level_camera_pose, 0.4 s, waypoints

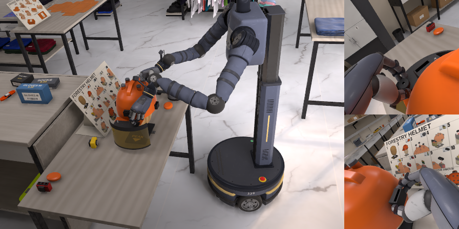R -245 938 1622, -23 42 -88, -97 0 25, 29, tips 16 25 124, 25 69 125, 8 69 125, -10 43 56, -22 42 51. L -269 962 1325, -27 96 -1, 50 14 86, 21, tips 15 -28 125, 24 -64 126, 7 -65 126, -10 -40 66, -21 -39 59. Base. Camera 1163, -5 58 81, 100 9 0
R439734655477542412403500525029t500500500i500500500m500500500r500500500l500500500 L433741581473596499550514586021t500500500i500500500m500500500r500500500l500500500 B500500500

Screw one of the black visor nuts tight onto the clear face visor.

R439734655477542412403500525014t506544479i496475491m498478491r500499500 L433741581477597513585513550003t503477492i498510496m499509495r500500497l501500497
